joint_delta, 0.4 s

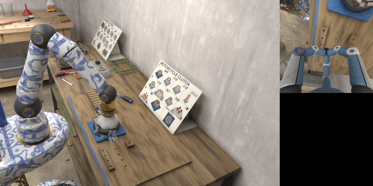R joints 13 14 -31 124 9 44 -26, 331 -239 137, 0 -1 -100, 92 -40 0, 5, tips 0 -11 132, 9 6 132, -8 5 132. Torso joints 535. Base. Camera -36 -923 919, 51 66 -56, 82 -57 7

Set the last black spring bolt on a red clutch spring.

R509473595524458491172495t500505497i493496495m507496495 B500500500
